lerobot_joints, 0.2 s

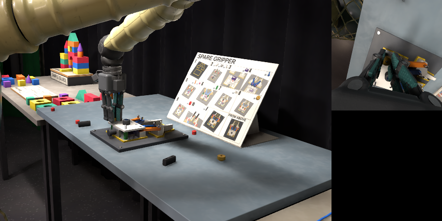R joints 114 38 58 130 -86 -66 -5, 539 -85 74, 0 0 -100, 100 1 0, 19. Torso joints 617. Base. Camera -122 -1125 408, 63 73 -25, 76 -65 2
{"j1.pos": 114.0, "j2.pos": 38.2, "j3.pos": 58.1, "j4.pos": 130.1, "j5.pos": -85.7, "j6.pos": -65.9, "j7.pos": -5.0, "grip.pos": 17, "t1.pos": 616.9, "forward.pos": 0.0, "left.pos": 0.0, "turn_left.pos": 0.0}

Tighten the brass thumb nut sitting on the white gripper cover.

{"j1.pos": 114.7, "j2.pos": 37.9, "j3.pos": 57.6, "j4.pos": 130.1, "j5.pos": -85.0, "j6.pos": -65.5, "j7.pos": 20.8, "grip.pos": 0, "t1.pos": 615.2, "forward.pos": 0.0, "left.pos": 0.0, "turn_left.pos": 0.0}
